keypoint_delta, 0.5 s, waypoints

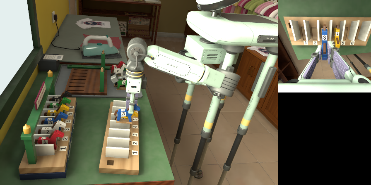R 21 518 759, 0 100 0, -1 0 100, 14. Base. Camera 1524, 5 50 86, 99 -10 0

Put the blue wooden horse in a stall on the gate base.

R500519500499500507500500492 B500500500
